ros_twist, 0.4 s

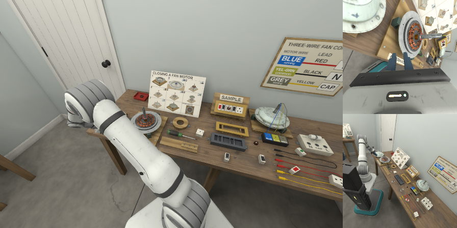R 624 50 96, -2 -74 -67, -17 -66 73, 19. Base. Head -35 43. Camera -8 103 706, 60 -42 -68, -57 -82 0

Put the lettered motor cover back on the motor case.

twist: {linear: {x: 0.150, y: 0.173, z: -0.062}, angular: {x: -0.89, y: -0.02, z: 1.23}}
gripper: {position: 0.019}
cmd_vel: {linear: {x: 0.000, y: 0.000}, angular: {z: 0.000}}
head: {pan: 0.00, tilt: 0.00}
